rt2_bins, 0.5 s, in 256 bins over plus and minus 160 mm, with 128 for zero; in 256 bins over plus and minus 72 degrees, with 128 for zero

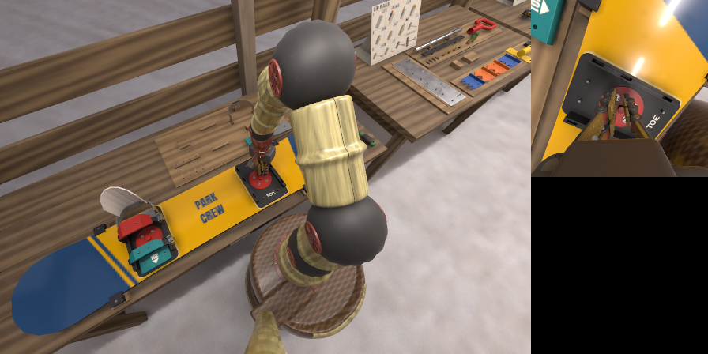R 413 -117 57, 0 0 -100, -90 -43 0, 13. Base. Camera 29 151 867, 38 -28 -88, -59 -81 0

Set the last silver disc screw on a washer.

0 172 173 150 127 128 148 213 128 128 128
